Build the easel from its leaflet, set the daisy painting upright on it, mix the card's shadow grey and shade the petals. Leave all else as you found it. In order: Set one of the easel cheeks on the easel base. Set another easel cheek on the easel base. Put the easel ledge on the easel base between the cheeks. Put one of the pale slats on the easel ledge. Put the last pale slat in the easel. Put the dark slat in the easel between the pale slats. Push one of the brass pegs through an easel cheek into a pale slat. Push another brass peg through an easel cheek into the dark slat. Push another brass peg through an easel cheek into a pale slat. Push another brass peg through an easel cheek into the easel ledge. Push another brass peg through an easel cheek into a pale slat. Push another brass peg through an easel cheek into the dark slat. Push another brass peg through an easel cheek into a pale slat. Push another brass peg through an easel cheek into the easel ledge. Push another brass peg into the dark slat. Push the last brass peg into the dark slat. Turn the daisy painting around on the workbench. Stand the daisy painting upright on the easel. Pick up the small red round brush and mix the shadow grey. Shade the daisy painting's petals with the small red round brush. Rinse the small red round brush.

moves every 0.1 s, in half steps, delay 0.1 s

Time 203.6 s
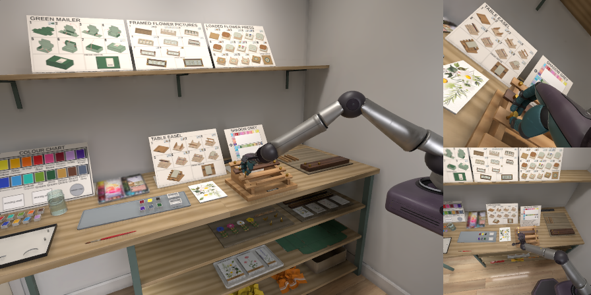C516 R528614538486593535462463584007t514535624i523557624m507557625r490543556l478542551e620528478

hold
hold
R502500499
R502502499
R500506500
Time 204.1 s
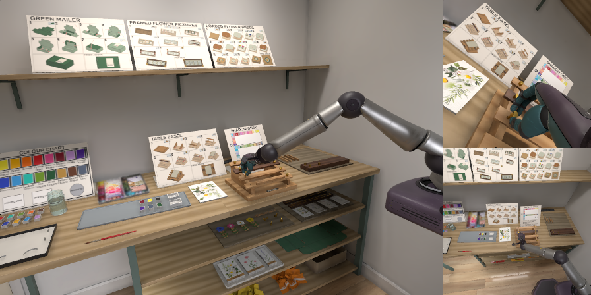C516 R528614538486593535462462584007t514535624i523557624m507557625r490543556l478542551e620528478

R500508502
R499512504
R501516504
R500518506t500506499r500500501
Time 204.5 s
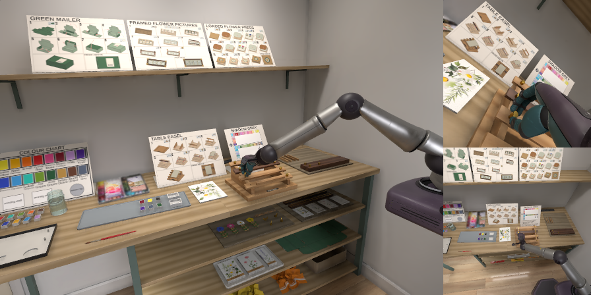C516 R527616539486593535462462584007t514535624i523557624m507557625r490543556l478542551e619529478

R499518506
hold
R502504500
hold
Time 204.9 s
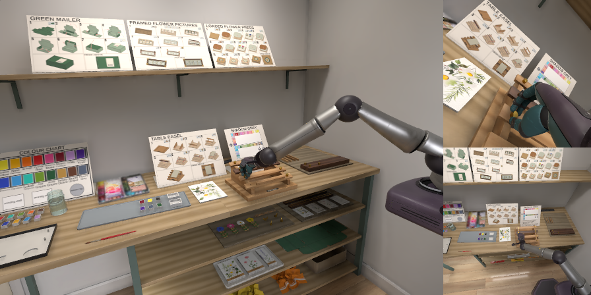C516 R527619540486593535462462584007t514535624i523557624m507557625r490543557l478542551e618532478

Rt501507498i499498499
Rt501508498m499495498
Rt501506498m500496498
Rt500502499i500499500m500499499
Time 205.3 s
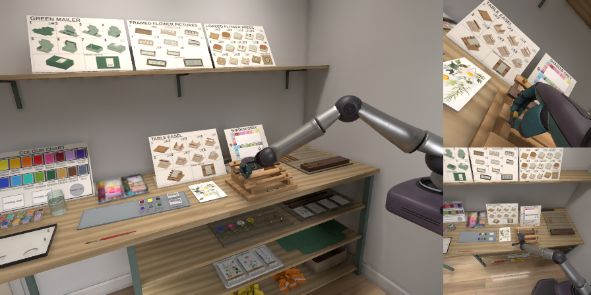C516 R527619539486593535462463584007t514535624i523557624m506557625r490543557l478542551e618532478

Rt500499500i501501500m500501500
Rt500497500i501504500m500503500
Rt500495500i500506500m500505500
Rt500492500i500508501m500510500r500500503l500499501
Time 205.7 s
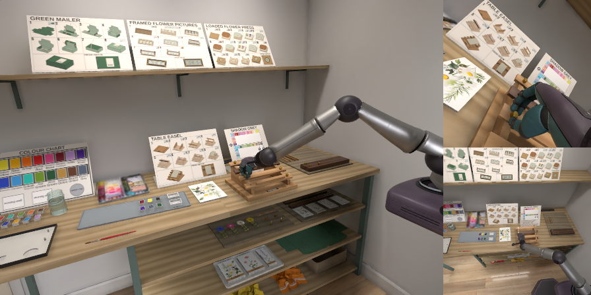C516 R527619540486593535462463584010t514533624i524559624m506558625r490543557l478542551e618532479

Rt500492500i500505501m500511500r500500504l501498505
Rt501494501m500510501r500499503l500499504
Rt501499501i500504502m500503501r500497504l500499503
Ri500502501m500498501r500497504l500500502
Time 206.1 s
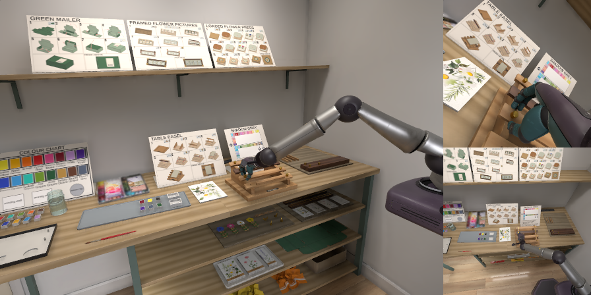C516 R527619540486593535462463584027t515525624i524565625m506570625r490542560l478540555e618532478

Rt500502500r500499504
Rm500497500r500501503l501500502
Rr500500502
Ri500499500l500500502
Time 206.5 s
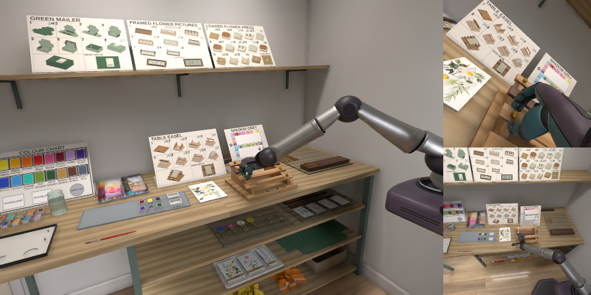C516 R527619540486593535462462584025t515527625i524567626m506566626r490540565l479540558e618532478

R506492500r500500501
R521464499498500500500l500500501
R542434504496502499500
R571424522494506499500
R593436542492508498500l501499501
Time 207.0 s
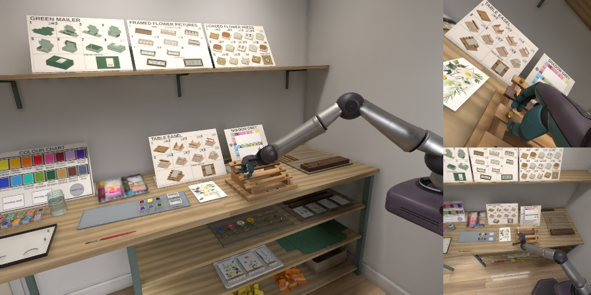C516 R529615540486593534462463585024t515527625i524566626m506566626r490540566l478540559e621527478

R605452559493508496500
R610460564491508496500
R611468567491510496500e567454529
R613476567488510497500
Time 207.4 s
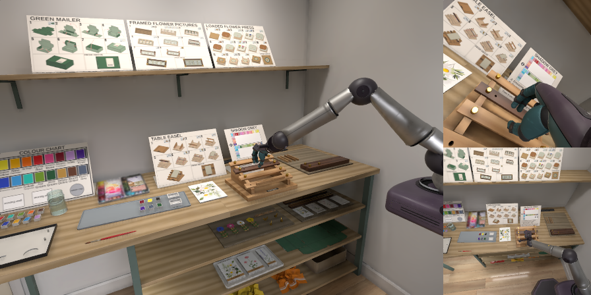C516 R546605548489595531465468588024t515527625i524566626m506566626r490540566l479539560e632515481

R613484567488510497500
R615490568490510498500
R613494567490510498500
R615498568490510498500
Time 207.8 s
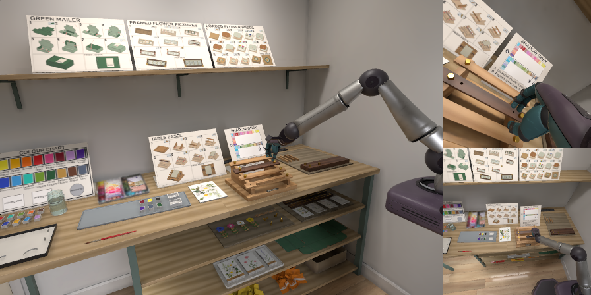C516 R565602560492597525470474592024t515527625i524566626m506566626r490540566l479539560e643509486

R615498568490510498500
R615498568490510498500e560488533
R615496568490510498500
R615498568488510497500
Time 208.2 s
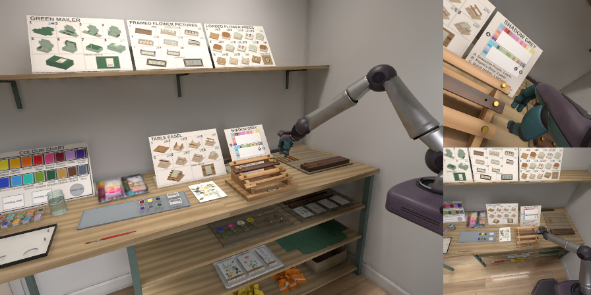C516 R584602572495598520475480595024t515527625i524566626m506566626r490540566l479539560e652506490

R615498568488508497500
R613498567490508498500
R613500567490510500500
R613504567490510500500
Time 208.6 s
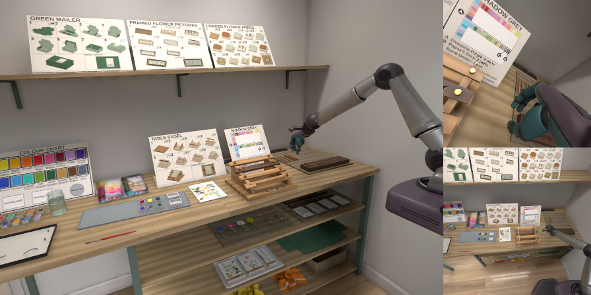C516 R604602583498599513480486597024t515527625i524566626m506566626r490540566l479539560e663505496

R613514567490510500500e566520548
R614526565490510498500e566528549
R610540564490508498500e559536552
R606548562492508500500e555542553
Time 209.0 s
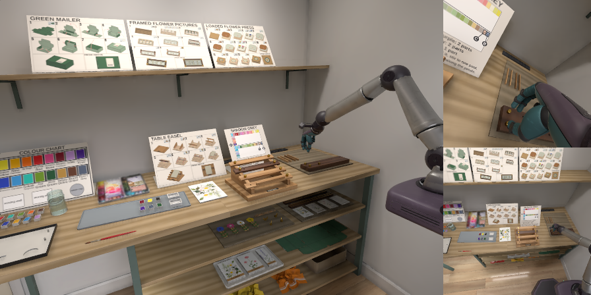C516 R623605595499600507486493599024t515527625i524566626m506566626r490540566l479539560e674508503

R602556561492508500500
R595562557492508500500
R572574543494506500500
R547580526496504499500
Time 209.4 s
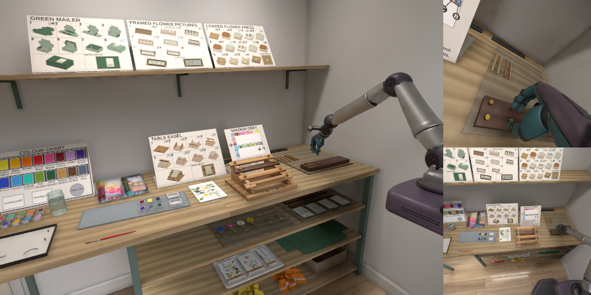C516 R641614605500600502490498600024t515527625i524566626m506566626r490540566l479539560e684515512

R522560510
hold
hold
hold
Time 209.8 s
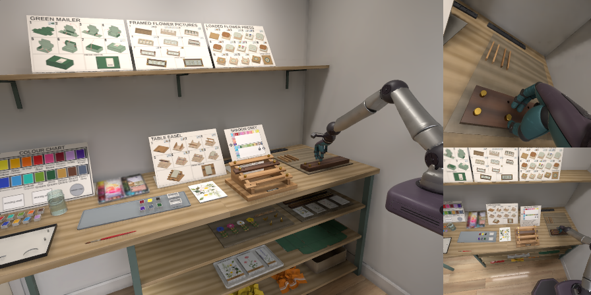C516 R647625609500600500492500600024t515527625i524566626m506566626r490540566l479539560e684521517

hold
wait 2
R499498498
R499500498
hold
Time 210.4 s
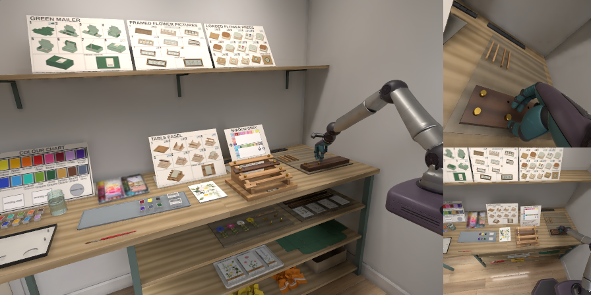C516 R647625609500600500492500600024t515527625i524566626m506566626r490540566l479539560e684521517

hold
hold
R500510498
R500524498
R500534498
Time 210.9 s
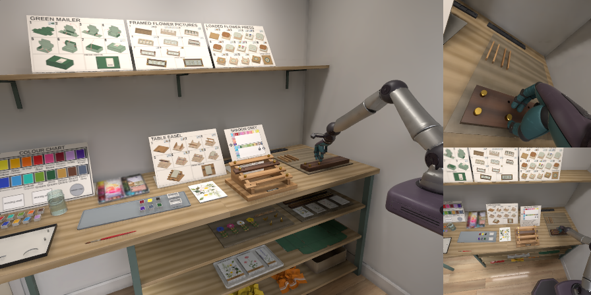C516 R646625609500600500492500600024t515527625i524566626m506566626r490540566l479539560e684522517

R500534498
R502524499
hold
hold
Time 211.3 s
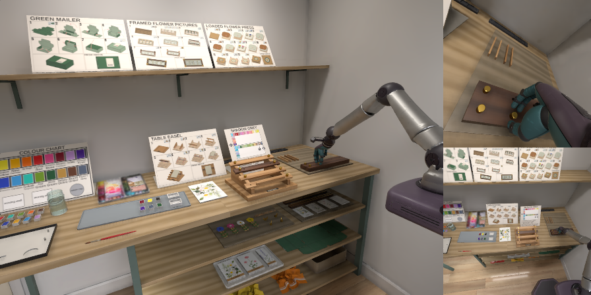C516 R646631609500600500492500600024t515527625i524566626m506566626r490540566l479539560e682524519

Rt500506500i500494500m500494500
hold
Rt500501500i500493500m500494500
Ri500493499m500494499
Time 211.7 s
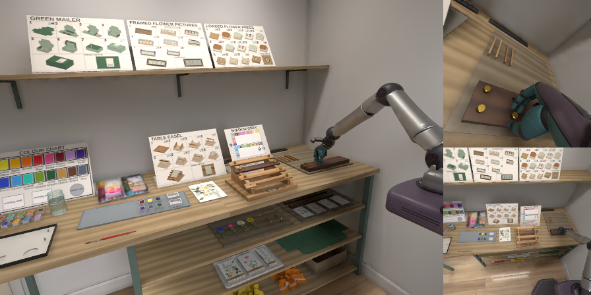C516 R646631609500600500492500600019t515528625i524562626m506562626r490540566l479539560e681524519

Ri500493499m500494499
Ri500494500m500494500
Ri500495500m500495500
Rt500505499i499500499m500500499
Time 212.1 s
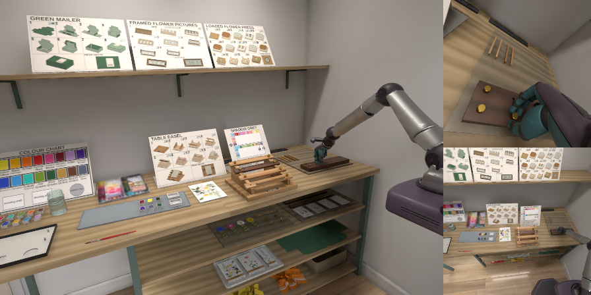C516 R646631609500600500492500600013t515528625i524555626m506556625r490540566l479539560e681524519

Rt501510498i499499499m500499498r500500498l500501498
Ri499499498m500498498r500500497l500500497
Rr500500497
Rt500507499i499496499m499496499r500500497l500500497
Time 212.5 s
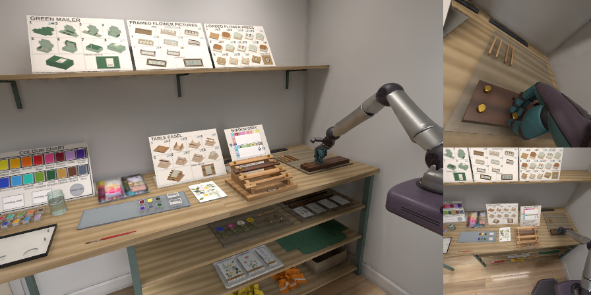C516 R646631609500600500492500600008t515533624i523555625m507556625r490540565l479539558e681524519

R500496498t500508498i499495499r500500497
R500478498t500509497m499495498r500500497l501501498
R500458498i499494498m500494498r500500497l501501498
R502440499t500507498i499495498m500495498l501501498
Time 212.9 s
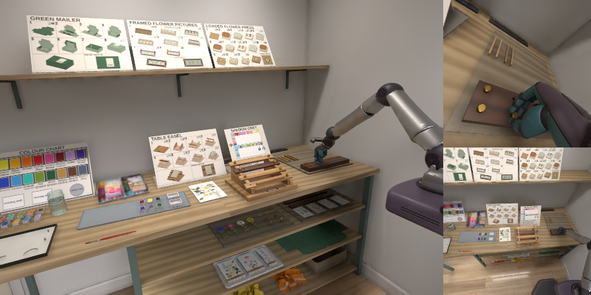C516 R646631609501600500492500600006t515534624i524554625m506555625r490540561l479539555e682524519

R502438499r500501497l500501498e526478486
R502456499i499496499l500501498
hold
hold
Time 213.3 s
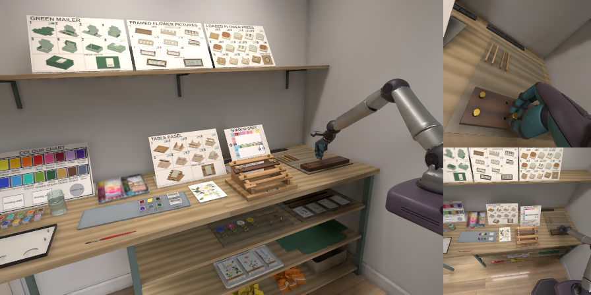C516 R647621609500600500492500600006t515533624i524553625m506555625r490541558l479541553e685520516

Rr500501499
hold
R495494495
R473472477501500502500
R445446455505500503500
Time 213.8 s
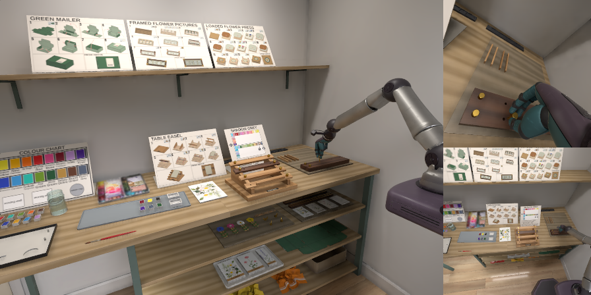C516 R646621609500600500492500600006t515533624i524553626m506555625r490542557l479541552e686520516

R426426440507500504500
R418420432508500502500
R416426432506500501500
R413434429505500503500e463456443
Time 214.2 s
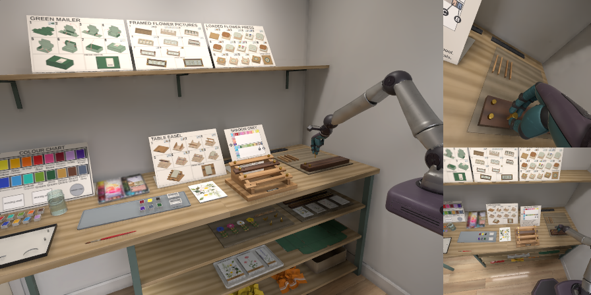C516 R636610601499600504492496600006t515533624i524553626m506555625r490542557l479541552e679511507

R409448426507500504500e460464447
R404460422507500504500
R401476420507500504500
R399488417507500504500
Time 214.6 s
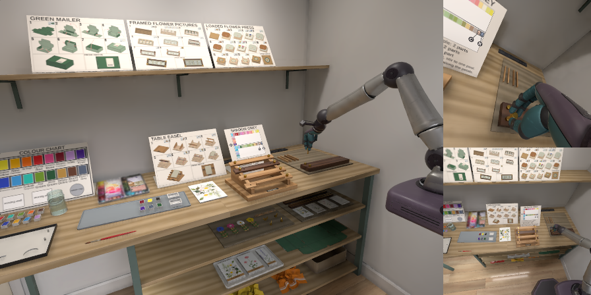C516 R620601588497600508492492599006t515533624i524553626m506555625r490542557l479541552e672504497

R399496417509500504500
R399498417509500504500
R399498419509500504500e447500466
R399498417507500504500
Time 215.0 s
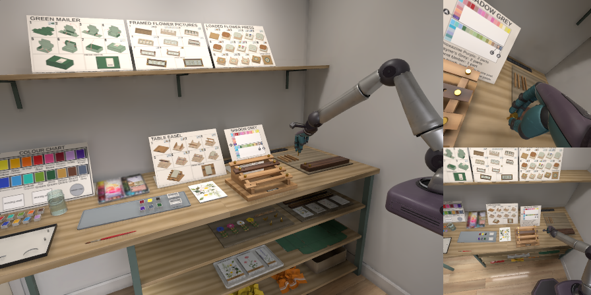C516 R602599575494599513493487599006t515533624i524553626m506555625r490542557l479541552e661501489

R399500417507500504500
R399498417509500504500
R399498417509500504500
R401498418509500504500
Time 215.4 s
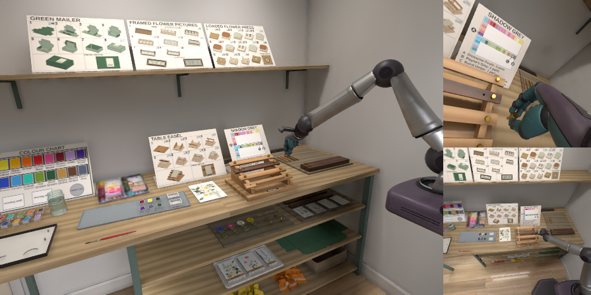C516 R584599561492598518493482598006t515533624i524553626m506555625r490542557l479541552e652502484

R401500420507500504500
R401504420507500504500e441528479
R399510419509500504500e439534481
R401516418509500504500
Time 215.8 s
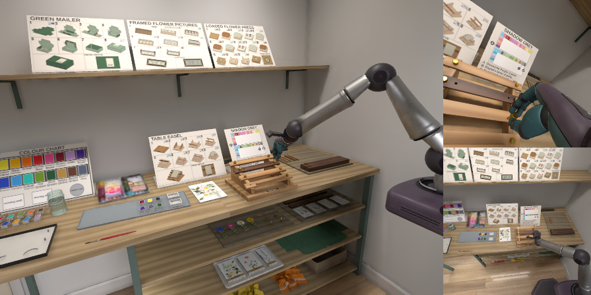C516 R566600547490597522494477597006t515533624i524553626m506555625r490542557l479541552e642506479

R401524418509498504500
R402532420507498504500
R404538422509500504500
R409542428507500504500
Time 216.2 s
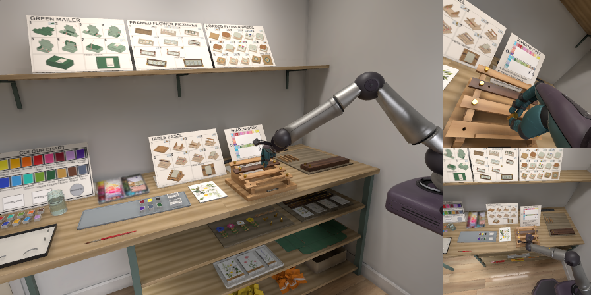C516 R548603533488595527494472596006t515533624i524553626m506555625r490542557l479541552e631513474

R430552452507500504500
R454558478
R480544497i499495498m500495498r499501499
hold
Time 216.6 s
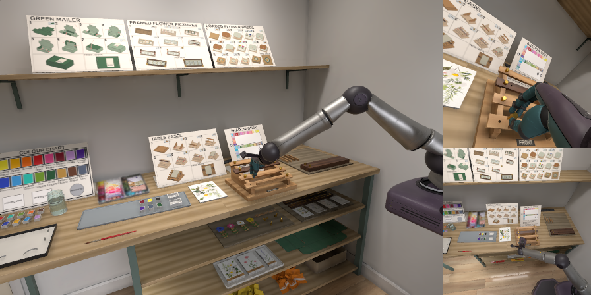C516 R534612524486594531494468595006t515533624i524553626m506555625r490542557l479541552e619524470

hold
Rt501509498r500501499l500501499
hold
hold
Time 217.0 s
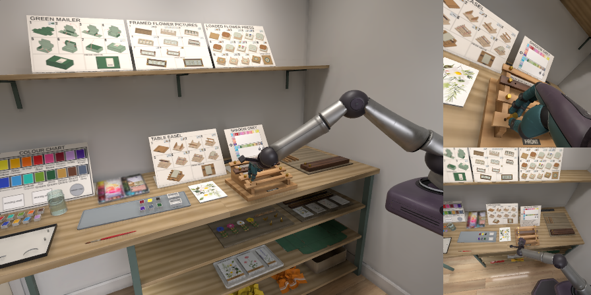C516 R533615524486594531494468594006t515533624i524553625m506554625r490543556l478541552e618526470

hold
R504498501
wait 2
R505506503
R505514505
R502520507
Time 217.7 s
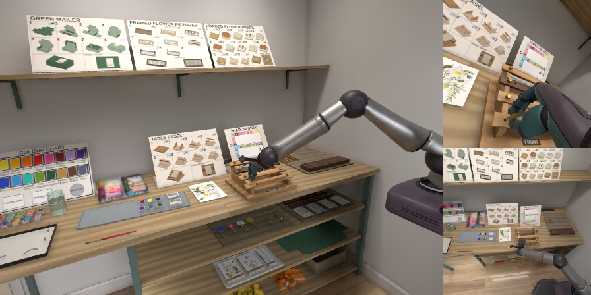C516 R533615525486594531494468594006t515533624i524553625m506554625r490543556l478542551e618526470

R501518504
R500512502
R502506500
Rt500510497m500495497
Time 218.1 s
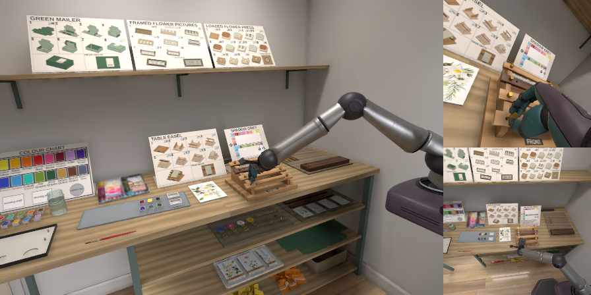C516 R533618526486594531494467594006t515533624i524553625m506554625r490543556l478542551e617528470

Rt501511496
Rt501512496i499495498m500495497
R504502499e500504508
R505488495t500511497
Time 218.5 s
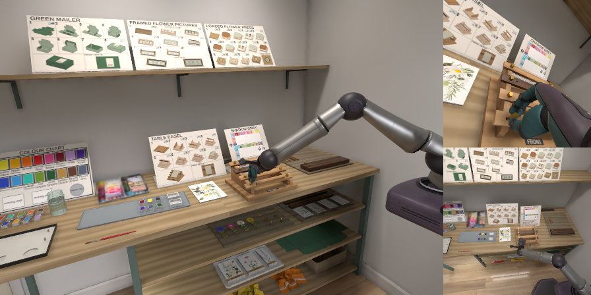C516 R533618526486594532494467594005t515533624i524553625m507554624r490543556l478542551e617529470

R506476491
R506474491
hold
hold
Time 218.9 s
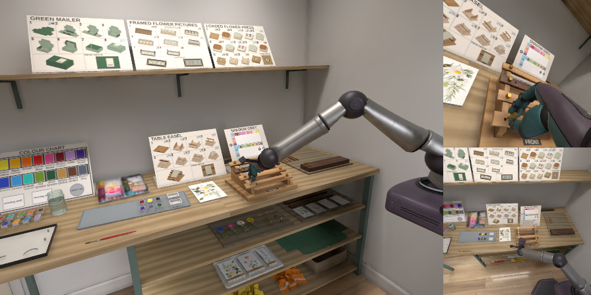C516 R534616525486594531494468594006t515533624i524553625m507555625r490543556l478542551e618527471

hold
hold
R500506500
R496514501
R495520503
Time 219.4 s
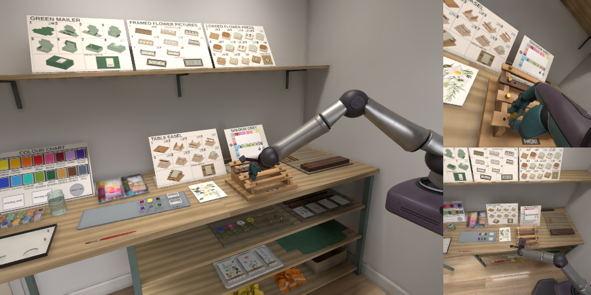C516 R534616525486594531494468594006t515533624i524553625m507555625r490543556l478542551e618526471

R497518505
R501510504t502511497i498495498
hold
hold
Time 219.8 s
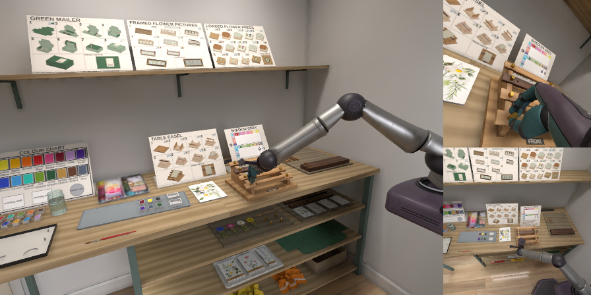C516 R533619526486594531494468594006t515533624i524553625m507555625r490543556l478542551e617529471

Rt501510497i499496498m499495498
Rt501508498i499496499
Rm499496498
R502500500
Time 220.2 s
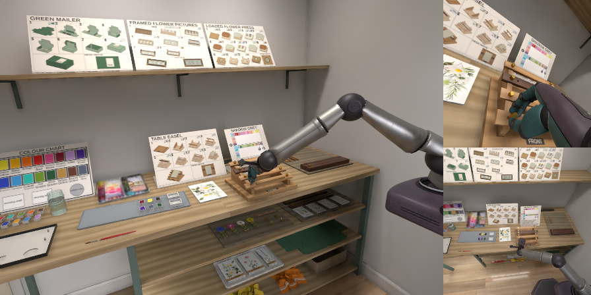C516 R533619526486594531494468594006t515533624i524553625m506554625r490543556l478542551e617529471

R501502502t500508498
R501506502
R501506504
R501506502
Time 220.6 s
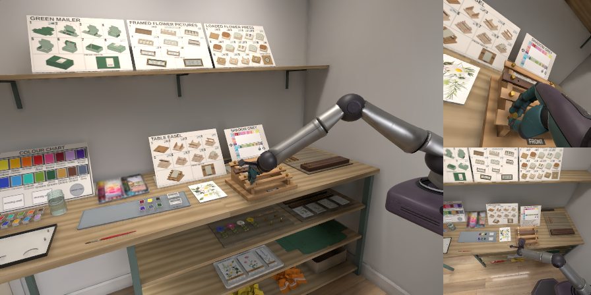C516 R533620526486594531494468594006t515533624i524553626m506554625r490543556l478542551e616530471

R503504505
R501512504
R500520508
R500518506
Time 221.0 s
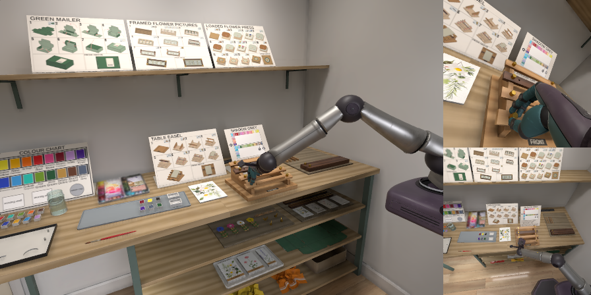C516 R533621527486594531494468594006t515533624i524553626m506554625r490543556l478542551e616531472

hold
R502502500
R502502500t500510498
Rt500510497i499495498m500496498
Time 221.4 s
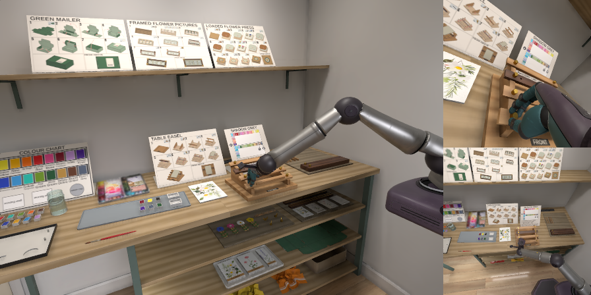C516 R532624528486594531494468594006t515533624i523553626m506554625r490543556l478542551e615533472

Rt500508498i499496499m500496499
Rt500502499i500499499m500499499
Rt500499500i500501500m500501500
Rt500496500i500504500m500503500
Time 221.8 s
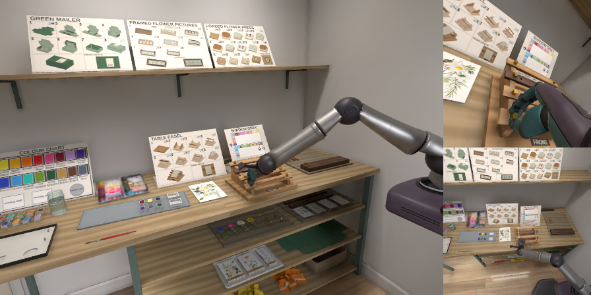C516 R532624528486594531494468594006t515533624i523553626m506554625r490543556l478542551e615533472

Rt500494500i500506500m500505500
Rt500490500i500515500m500512500r500498504l501498503
Rt500490500i501514500m500510500r500499503l500499503
Rt500490501i500510500m500506501r500498507l501498505
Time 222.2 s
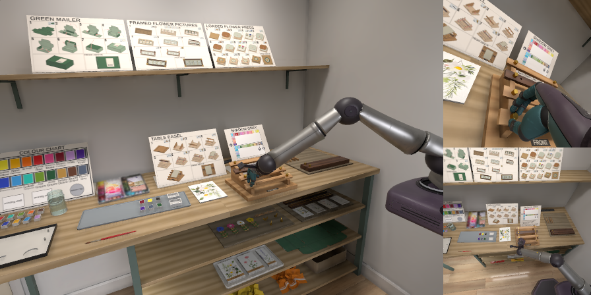C516 R532624528486594531494468594015t515530624i523559625m506560625r490543556l478542551e615533472

Rt500498501i500502500r500500504l500499503
Rt500504500i500499500m501503501r500500504
Rt500506500i500498500m501503501r500500502l500499503
Rr500500502
